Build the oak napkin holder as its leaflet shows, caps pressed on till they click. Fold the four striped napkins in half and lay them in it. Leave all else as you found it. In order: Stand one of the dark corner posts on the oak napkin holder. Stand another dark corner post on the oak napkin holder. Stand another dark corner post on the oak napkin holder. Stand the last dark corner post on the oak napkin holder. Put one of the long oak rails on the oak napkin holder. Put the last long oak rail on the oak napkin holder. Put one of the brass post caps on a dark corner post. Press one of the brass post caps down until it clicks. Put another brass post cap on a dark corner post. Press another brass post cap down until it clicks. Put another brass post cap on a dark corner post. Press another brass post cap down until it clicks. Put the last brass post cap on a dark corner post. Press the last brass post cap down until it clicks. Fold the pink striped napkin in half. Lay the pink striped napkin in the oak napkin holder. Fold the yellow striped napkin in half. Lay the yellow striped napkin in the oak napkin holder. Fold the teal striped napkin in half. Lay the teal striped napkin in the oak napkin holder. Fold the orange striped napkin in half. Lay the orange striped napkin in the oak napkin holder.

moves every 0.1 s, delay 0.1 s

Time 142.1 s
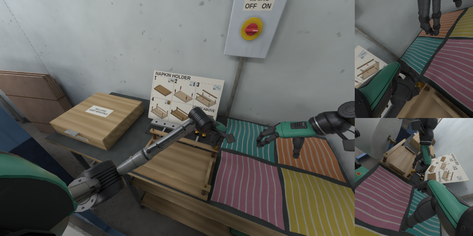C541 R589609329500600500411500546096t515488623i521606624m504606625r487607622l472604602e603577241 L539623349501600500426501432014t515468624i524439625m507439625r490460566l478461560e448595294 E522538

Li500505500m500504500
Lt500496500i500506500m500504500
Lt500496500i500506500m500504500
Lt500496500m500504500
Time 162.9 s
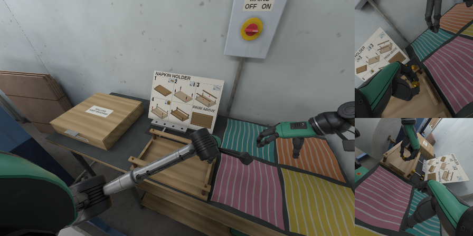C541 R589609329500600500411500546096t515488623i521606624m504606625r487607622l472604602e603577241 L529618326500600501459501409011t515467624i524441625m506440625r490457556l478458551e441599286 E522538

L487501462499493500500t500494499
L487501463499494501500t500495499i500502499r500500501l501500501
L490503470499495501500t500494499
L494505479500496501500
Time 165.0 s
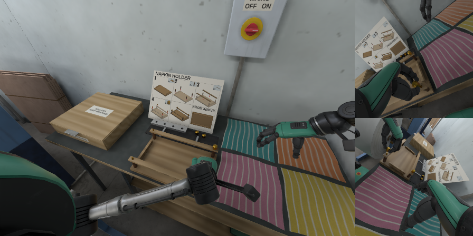C541 R589609329500600500411500546096t515488623i521606624m504606625r487607622l472604602e603577241 L523622307500600500471500404013t516468624i524441626m506440625r490459559l478460554e436603276 E522538

L500504499501500500500r500500502l501500502
L500505500t500495499m500502499l501500501
L500504500t500494499i499502499m500503499r500500499l500500499
L500503500r499500498l500499498
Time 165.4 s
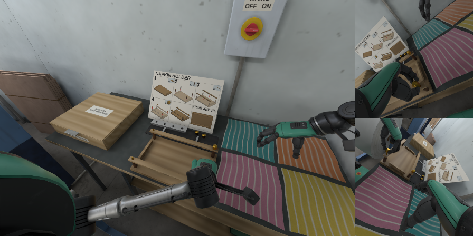C541 R589609329500600500411500546096t515488623i521606624m504606625r487607622l472604602e603577241 L523624307500600501471501404013t515469624i524441626m506440625r490459562l479460556e435604276 E522538

L500503500i499503499m500503499
L500503500r500499498
L500503500t500496499
L500502500i500502499
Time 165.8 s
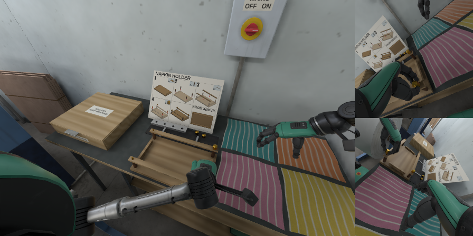C541 R589609329500600500411500546096t515488623i521606624m504606625r487607622l472604602e603577241 L523625307500600501471501404012t515468624i524441625m506440625r490459560l478459554e434604275 E522538

L500503499t499497499r500500501
L500504499
L500505500l500501501
L500504500t500495499
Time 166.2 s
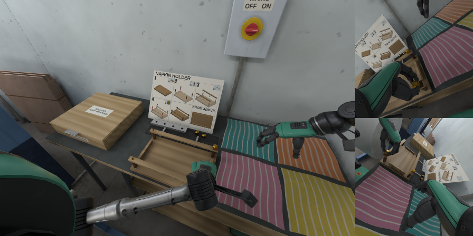C541 R589609329500600500411500546096t515488623i521606624m504606625r487607622l472604602e603577241 L523627307500600501471501404013t515468624i524441625m506440625r490458560l478459554e434604275 E522538

L500503500t501494499
L500503499t501493499i499502500m500503499r500500499l500499499
Lt501493498i499503499r500500498l501499498
Lt501493498m500504498r500499497
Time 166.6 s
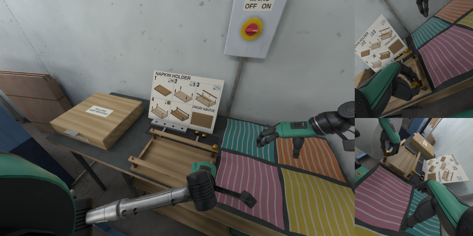C541 R589609329500600500411500546096t515488623i521606624m504606625r487607622l472604602e603577241 L523628307500600501471501404012t515468624i524441625m506441625r490458560l478460555e434604275 E522538

L499502500t501494498l500499498
Lt500495499i500502500m500503499
Lt501493498i500503499m500503499
Lt501491498i499504499m500504499
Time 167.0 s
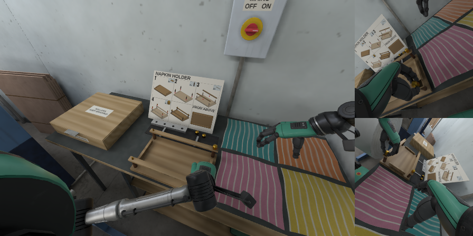C541 R589609329500600500411500546096t515488623i521606624m504606625r487607622l472604602e603577241 L523628307500600501471501404012t515468624i524441625m506441625r490457557l478459552e433604275 E522538

Li499504499r499500499
Lt500492498i499503499l500500499
Lt500494498m500503499
L500500500t500495499i500502499l501500500
L500498500t500496499m500502499r500500501l501501501
L500497500r500500502l501501502
L500496500t500496499i499501500r500501502
